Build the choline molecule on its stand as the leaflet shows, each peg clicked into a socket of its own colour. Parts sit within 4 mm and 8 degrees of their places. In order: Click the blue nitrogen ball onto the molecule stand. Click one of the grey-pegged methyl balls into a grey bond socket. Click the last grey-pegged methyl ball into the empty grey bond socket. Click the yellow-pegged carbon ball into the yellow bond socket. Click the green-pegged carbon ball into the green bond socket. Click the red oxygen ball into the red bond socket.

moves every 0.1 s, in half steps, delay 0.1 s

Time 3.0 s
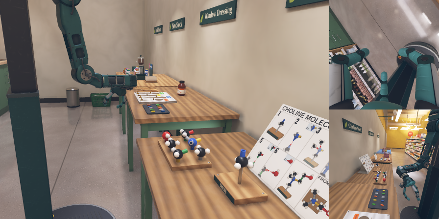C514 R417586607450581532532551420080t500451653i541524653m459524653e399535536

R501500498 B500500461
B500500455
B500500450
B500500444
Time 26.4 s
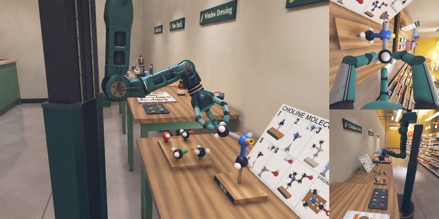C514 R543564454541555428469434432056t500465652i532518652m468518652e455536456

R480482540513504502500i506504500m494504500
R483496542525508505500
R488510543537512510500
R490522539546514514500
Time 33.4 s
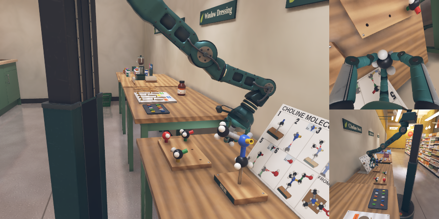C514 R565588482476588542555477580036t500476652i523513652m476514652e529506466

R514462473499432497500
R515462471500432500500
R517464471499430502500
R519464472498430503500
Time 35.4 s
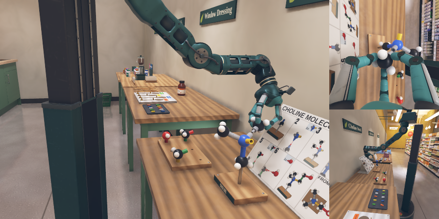C514 R582566457462576447408471526036t500476652i523513652m476514652e525509475

Rm514490493
Rm514490493
Rm514490493
Rm514490493
Rm514490493
R498502496m514490493
R495504494502500501500m514490493
R491504489m514490493
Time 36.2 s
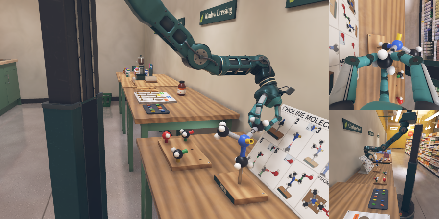C514 R581567456461576448408471526036t500475652i523513652m476514652e524510475

R489504488m514490493
R487506487m514490493
R486506488m514490493
R486508488m514490493
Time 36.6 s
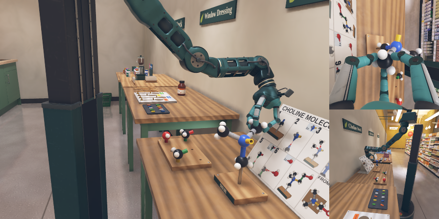C514 R579568454461576448408471526036t500475652i523513652m476514652e521513473

R488508489m514490493
R491506492t500512495i485492493m515489493
R493506493t500514494i483491492m517488492
R496502495t500516493i481490491m519487490
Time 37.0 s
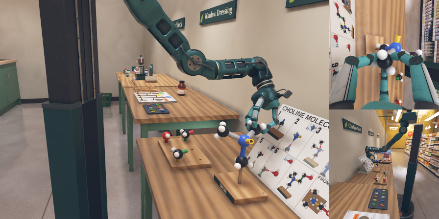C514 R578568453462576448408472526036t500475652i523513651m476514652e519514472

R500500500t500517493i480489491m520486490
R502498504m520486490
R504496505m520486490
Rt500511496i486493494m514490494
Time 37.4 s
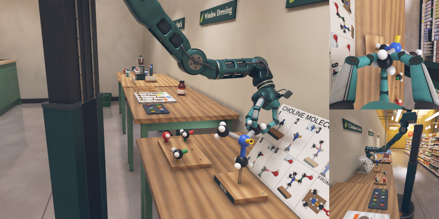C514 R578568453461576448408471526036t500476652i523513652m476514652e521513473

Rt500512495i485492493m515489493
Rt500514494i483491492m517488492
Rt500516493i481490490m519487490
R503498502t500513495i484492493m516489493
R502498501t500504498i495497498m505496498
Rt500499500i501500500m499500500
R502494504t500498500i501501500m499501500
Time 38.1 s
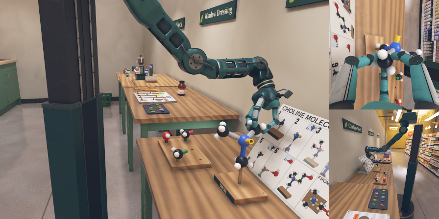C514 R578568453461576448408471526039t500474652i524514652m475515652e521513473

R507488507t500498500i501501500m499501500
R511480512t500498500i502501500m498501500
R512474518t500493500i505503500m495503500
R516468523t500488500i510506500m490506500
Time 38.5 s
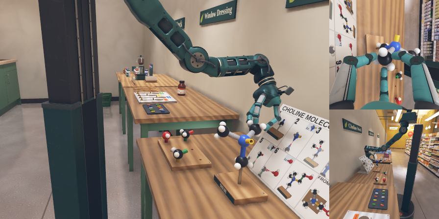C514 R581564456461576448408471526044t500471652i527515652m473516652e523511474

R516464526500502500500t500488500i509505500m491505500
R504474529500504500500t500492500i507504500
R487492533500506500500t500496500
R471508536498510499500
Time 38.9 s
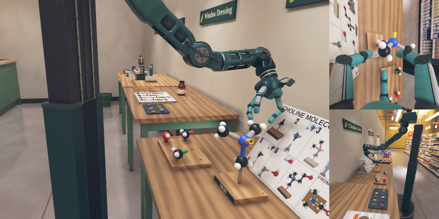C514 R581559463460576449409471529066t500459652i536521652m464521652e525508478

R455520537498512496500
R442530538498514496500
R434538537498516496500
R426546534496518495500
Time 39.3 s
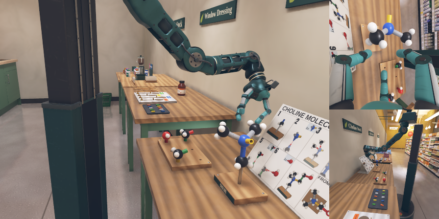C514 R568566471457577452412475539067t500458652i536521652m464521652e517514481

R419552534496518495500
R413554532497518493500
R409554530497520493500
R409556527499520494500
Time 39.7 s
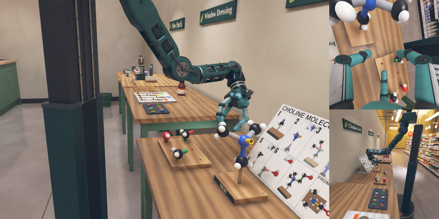C514 R552576477455578456416480550067t500458652i536521652m464521652e504523481

R410556526499518494500
R414554524499516494500
R416552520499516494500
R423546518499516494500
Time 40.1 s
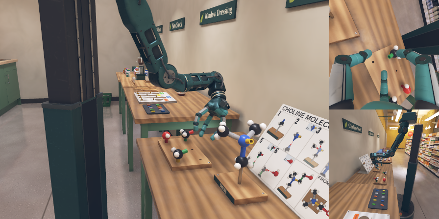C514 R533588483454580461422484561067t500458652i536521652m464521652e492529479

R431542513498514496500
R443536509499510497500
R454530507499508497500
R472520502501504498500
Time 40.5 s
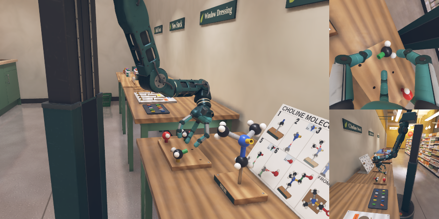C514 R519596485453581464427488567067t500458652i536521652m464521652e484532477

R488512497
R497506498
hold
R502500501
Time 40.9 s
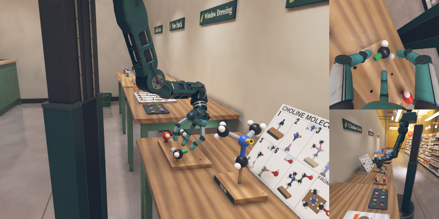C514 R518598485453581465427487567067t500458652i536521652m464521652e483533476

hold
hold
hold
R495512494t500505500i496498500m504498500
R487526487
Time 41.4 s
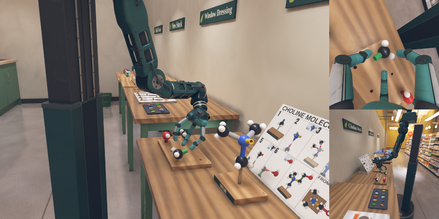C514 R518598485453581465427487567067t500458652i536521652m464521652e483533476

R481534482t500505500i496498500m504498500
R480534484t500505500i496498500m504498500
R483528486498500499500t500505500i496498500m504498500
R490520490t500505500i496498500m504498500
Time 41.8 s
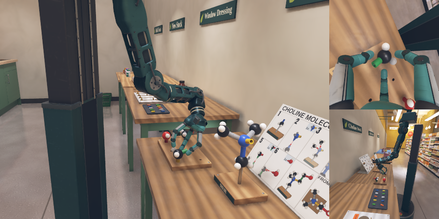C514 R514605482453581464427487567055t500465652i531518652m469518652e481533474

R493510495t500505500i496498500m504498500
R497504498t500505500i496498500m504498500
Rt500505500i496498500m504498500
Rt500505500i496498500m504498500
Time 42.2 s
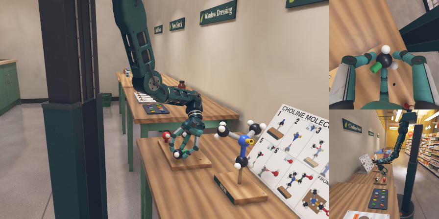C514 R513607481453581464427488567043t500472652i527515652m473515652e480534474

R500500500t500505500i496498500m504498500
Rt500499500i499499500m501500500
Rt500506498i492495497m508495497
R500494500t500513495i484491493m516491493
R500486500t500518492i478488489m522487489
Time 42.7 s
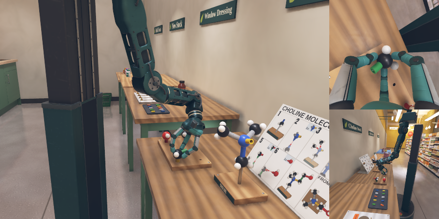C514 R513607481453581464427488567037t500475652i524514652m476514652e480534474

R500474500
R499466497500502500500
R499468487505510496500
R498478474512522493500
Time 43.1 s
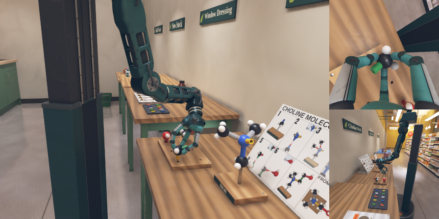C514 R513601480454581465428488568036t500476652i523513652m476514652e478534471

R500484461516534491500
R501488452518542488500
R500492447519548486500
R501494442518554484500
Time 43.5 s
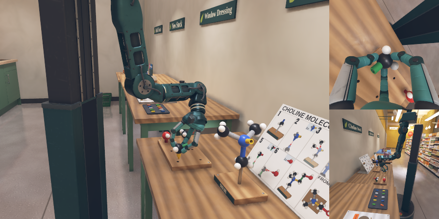C514 R513598472454588488447484583036t500476652i523513652m476514652e471536463

R503492439518558484500
R506492438519560486500
R514496437518562488500
R520498436518564488500
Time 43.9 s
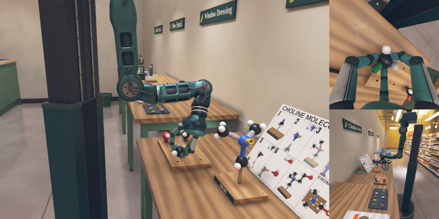C514 R515597459468592523490472596036t500476652i523513652m476514652e466536460

R529498435517566490500
R538500434518566491500
R546502432517566492500
R553502432518564495500
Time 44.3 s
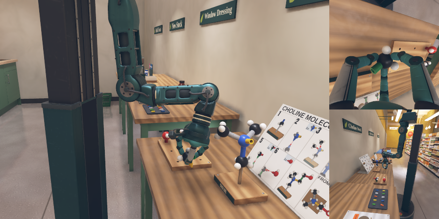C514 R522596447489589544528460587036t500476652i523513652m476514652e472536457

R559502434518564498500
R563504436519566501500
R562502441517566504500
R563500443517566507500
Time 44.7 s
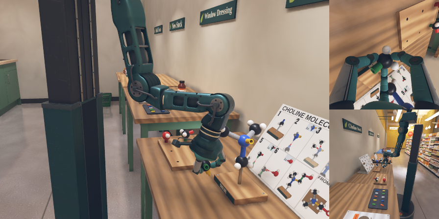C514 R537597432518581556568448553036t500476652i523513652m476514652e485533446

R559500448516566508500
R557498452515566513500
R553498458516564516500
R549496463516564518500
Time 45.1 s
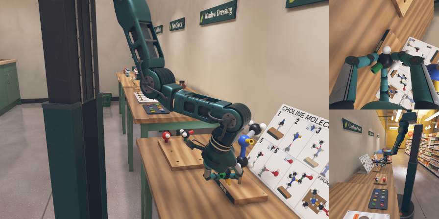C514 R549597423536577553586451514036t500476652i523513652m476514652e495526434

R545494470516564523500
R542490473516562526500
R539486478516562526500
R535484480517562528500
